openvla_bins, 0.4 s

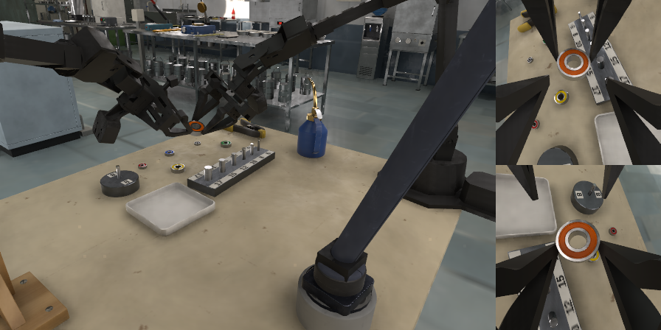R -101 -87 757, -68 72 14, -57 -64 51, 39. L -137 -86 709, 42 35 84, 55 64 -54, 55. Camera 383, 2 -90 -43

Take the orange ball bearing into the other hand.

128 128 128 128 128 128 133 133 131 141 129 123 131 213
